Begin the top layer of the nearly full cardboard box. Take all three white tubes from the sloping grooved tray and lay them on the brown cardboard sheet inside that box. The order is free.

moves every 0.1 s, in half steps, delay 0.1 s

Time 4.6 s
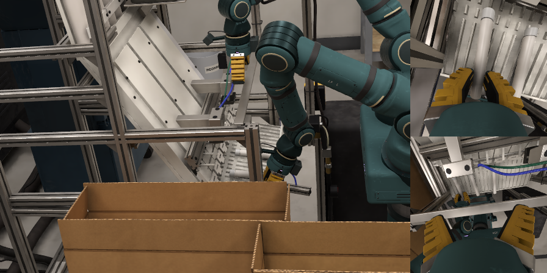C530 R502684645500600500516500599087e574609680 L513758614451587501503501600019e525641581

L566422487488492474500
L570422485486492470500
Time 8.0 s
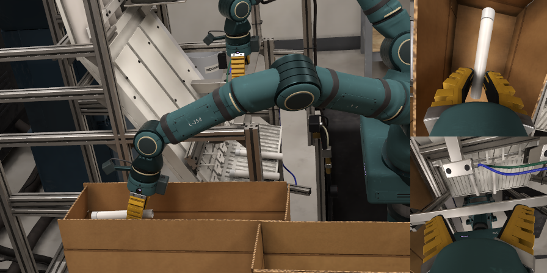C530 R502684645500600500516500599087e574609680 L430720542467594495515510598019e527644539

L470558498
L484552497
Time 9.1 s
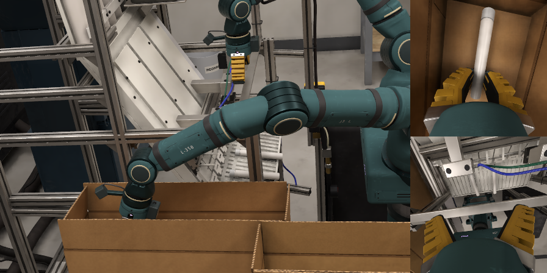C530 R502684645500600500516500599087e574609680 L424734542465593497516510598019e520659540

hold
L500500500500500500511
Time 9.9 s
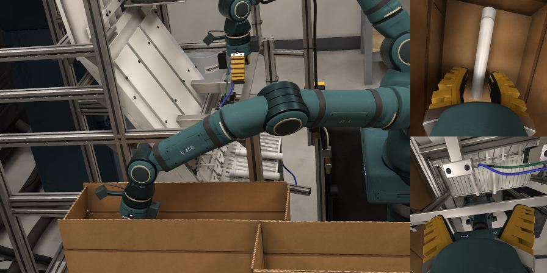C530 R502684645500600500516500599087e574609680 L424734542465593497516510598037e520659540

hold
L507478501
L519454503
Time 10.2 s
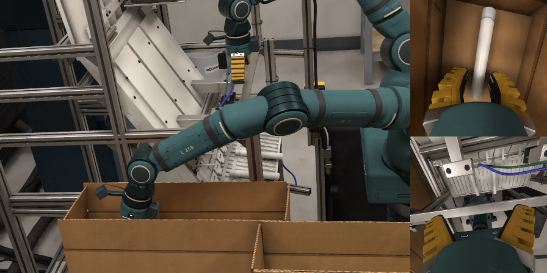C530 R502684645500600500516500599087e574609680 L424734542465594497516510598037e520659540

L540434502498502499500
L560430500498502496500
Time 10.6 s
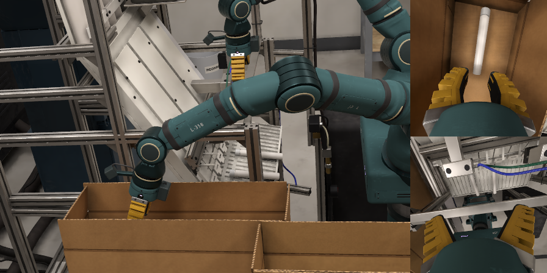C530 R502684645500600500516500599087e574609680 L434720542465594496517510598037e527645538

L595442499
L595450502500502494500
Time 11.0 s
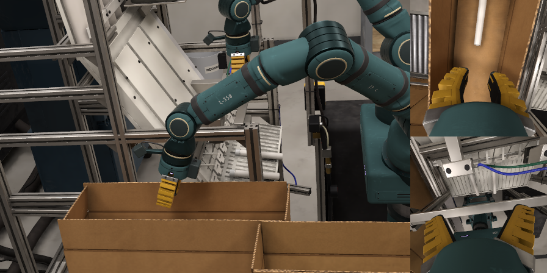C530 R502684645500600500516500599087e574609680 L454708542468595496518511598037e543626534

L602470512500500494500
L604476519500500494500
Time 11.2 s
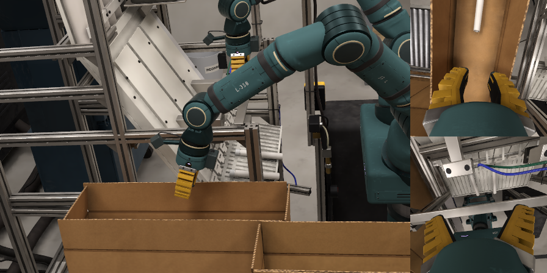C530 R502684645500600500516500599087e574609680 L465704543470595495518511598037e551619534

L606484526500500494500
L604490532500500494500
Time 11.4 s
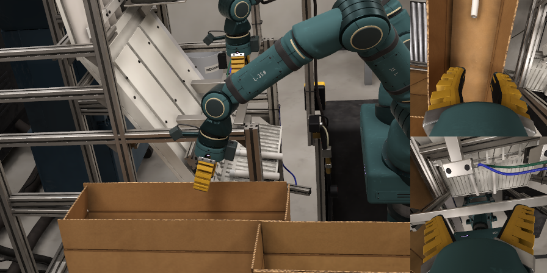C530 R502684645500600500516500599087e574609680 L477702546471596494518511598047e560613535

L601498538
L596504544498500496500
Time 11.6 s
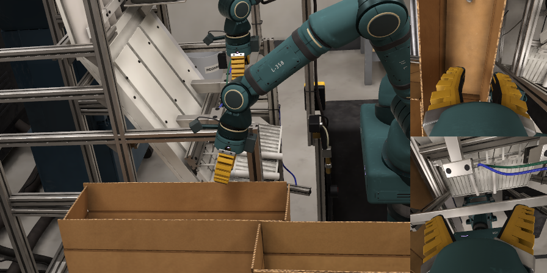C530 R502684645500600500516500599087e574609680 L488701549472596494518511598047e569608536

L591510553498500496500
L586514559501498496500
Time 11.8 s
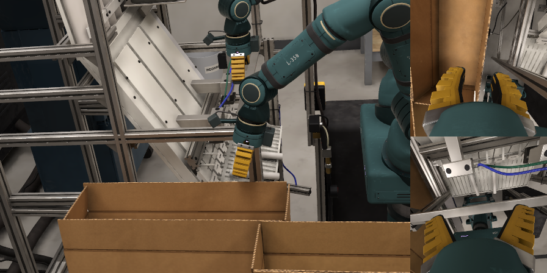C530 R502684645500600500516500599087e574609680 L498701555473596494518512598047e575605537

L581522568501498496500
L572528573500498497500
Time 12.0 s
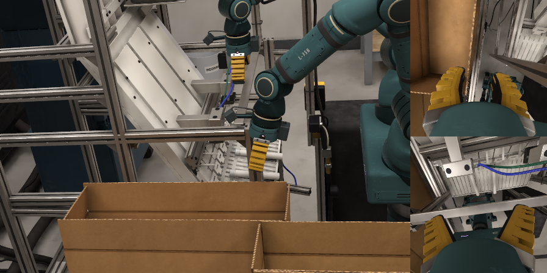C530 R502684645500600500516500599087e574609680 L508703562474596494517511598047e580603538

L560532581501498498500
L550538586503496500500
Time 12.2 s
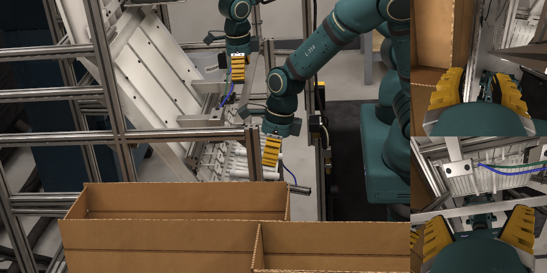C530 R502684645500600500516500599087e574609680 L515706570474596493517511598047e581602539

L538542589502496501500
L526546590503496503500
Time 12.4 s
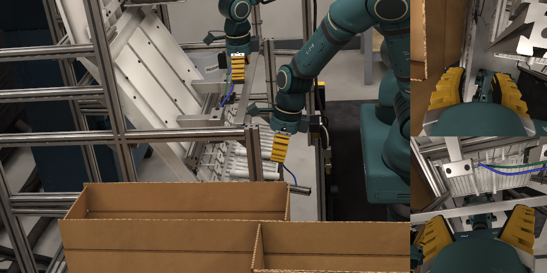C530 R502684645500600500516500599087e574609680 L520711580474596493515511598047e577603542

L518550594506496502500e415524549
L513554594506494502500e410530558
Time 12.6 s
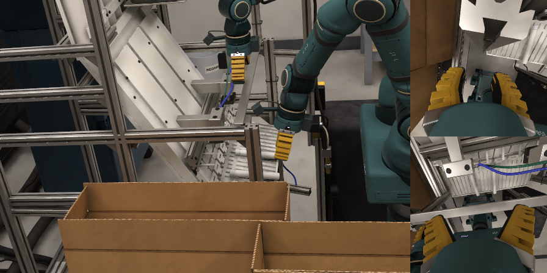C530 R502684645500600500516500599087e574609680 L523716590473596494514510599047e569604546

L505556593505494504500e412538570
L499556588505496507500
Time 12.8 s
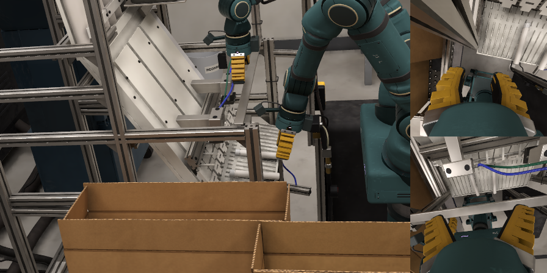C530 R502684645500600500516500599087e574609680 L524722601472596495511508599047e559608552

L493558586508496506500
L491562586508494506500
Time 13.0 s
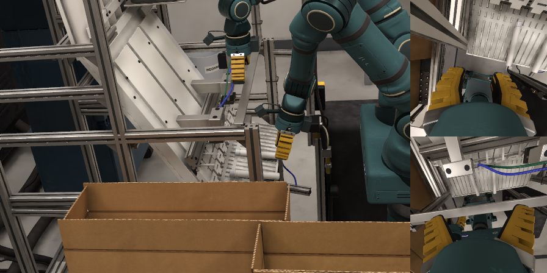C530 R502684645500600500516500599087e574609680 L523728610470595496510507599047e550612561

L486564582506494508500
L482564581506496508500
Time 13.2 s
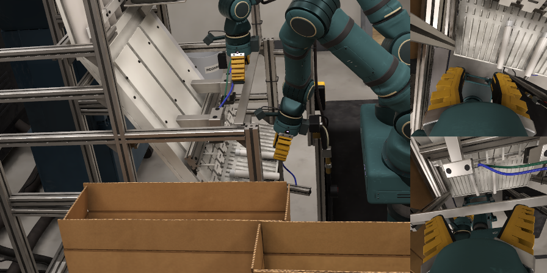C530 R502684645500600500516500599087e574609680 L522736620468595498508505600047e542618571

L478566576508496506500
L474564565506496505500
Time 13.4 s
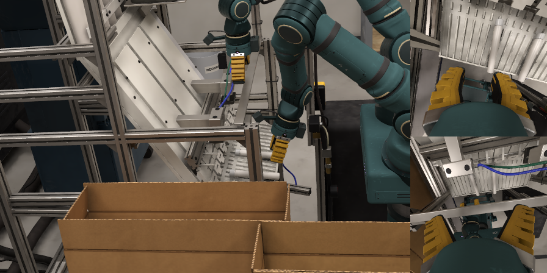C530 R502684645500600500516500599087e574609680 L520743629465594499506503600047e536625580

L474554543505496504500
L475540526
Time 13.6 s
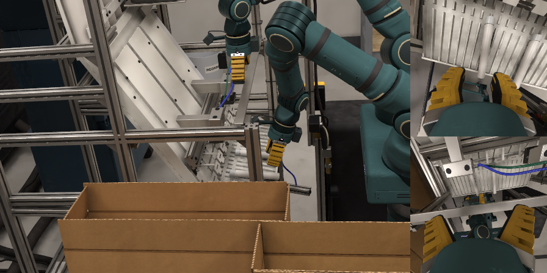C530 R502684645500600500516500599087e574609680 L517750635464593501505501600047e532632587

L485520511502500504500
hold
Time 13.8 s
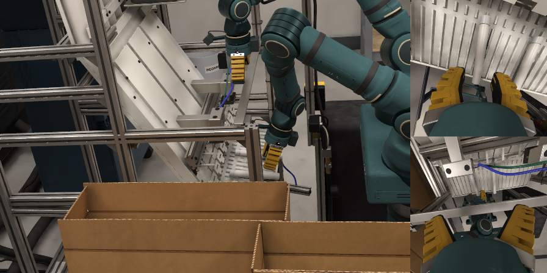C530 R502684645500600500516500599087e574609680 L515754638463593501504500600047e529637590

hold
L498500499
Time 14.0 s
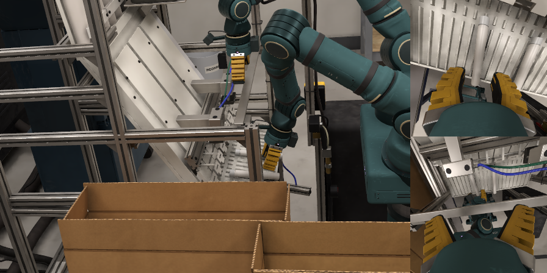C530 R502684645500600500516500599087e574609680 L515754638462593501504500600047e529638591

hold
hold
L484508500
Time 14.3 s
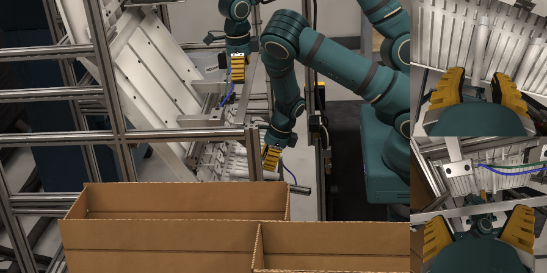C530 R502684645500600500516500599087e574609680 L515754638462592501504500600047e529638591

L472520500501498498500
L466534500
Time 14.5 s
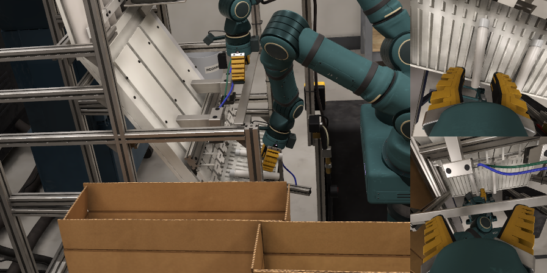C530 R502684645500600500516500599087e574609680 L513755638462593502504500600047e529639591

L469538500500498500500
L477536499
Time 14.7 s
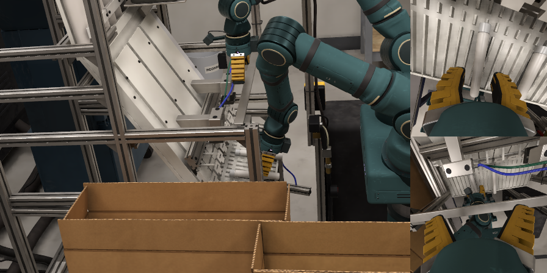C530 R502684645500600500516500599087e574609680 L509759638463593501503500600047e527642591

L489526501500500500500
L494514500
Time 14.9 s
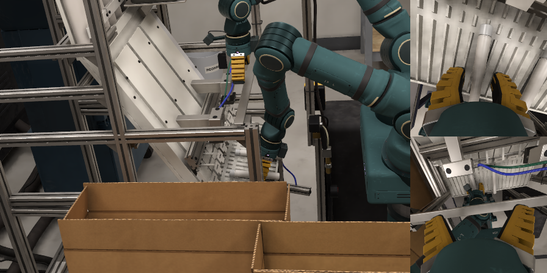C530 R502684645500600500516500599087e574609680 L507763638463593501503500600047e525646592

hold
hold
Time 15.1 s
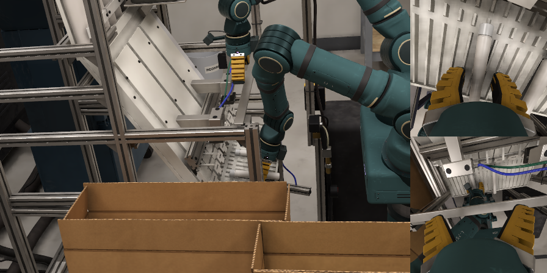C530 R502684645500600500516500599087e574609680 L507764638463593501503500600047e524647592

L501500498500500500465
hold
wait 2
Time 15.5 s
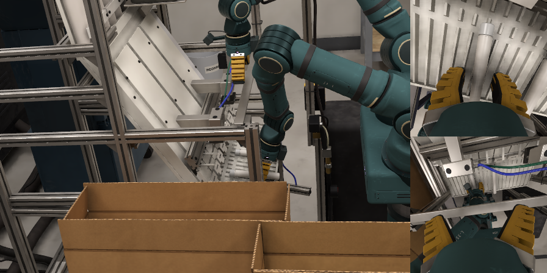C530 R502684645500600500516500599087e574609680 L507764638463593501503500600047e524647592

hold
hold
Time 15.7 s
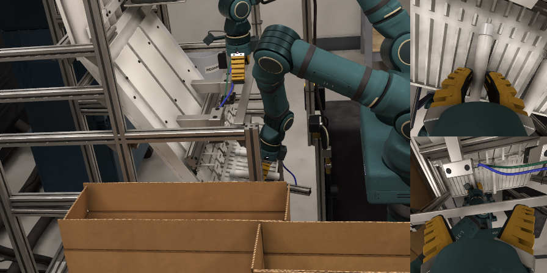C530 R502684645500600500516500599087e574609680 L507764638463593501503500600020e524647592

hold
hold
L507480495498500499500
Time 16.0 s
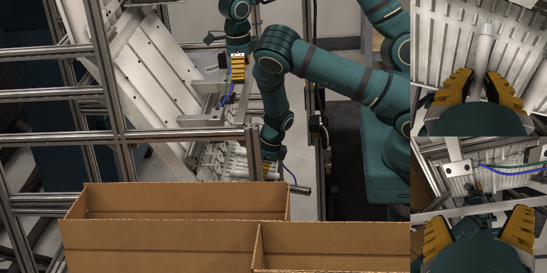C530 R502684645500600500516500599087e574609680 L507764638463593501503500600019e524647592

L519458487498500496500
L536440473496498492500
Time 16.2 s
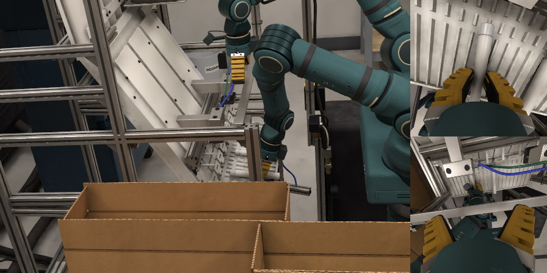C530 R502685645500600500516500599087e574609680 L507762637463593501503500600019e525646591

L552432457496498486500
L558432447493498484500
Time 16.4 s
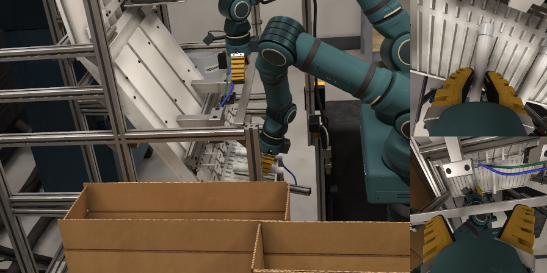C530 R502684645500600500516500599087e574609680 L511756634466594500502501600019e527639588

L560434441491496482500
L557436438493496481500
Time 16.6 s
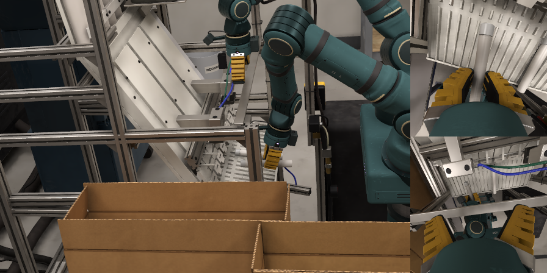C530 R502684645500600500516500599087e574609680 L517748628471596498502503600019e532631582

L557434433493498481500
L553434430493498481500
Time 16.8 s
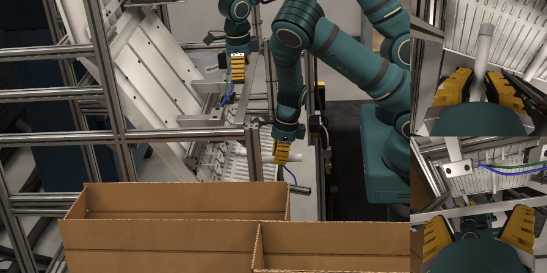C530 R502684645500600500516500599087e574609680 L524741622477597495501506600019e536624576

L548436428494496482500
L539436423493496484500
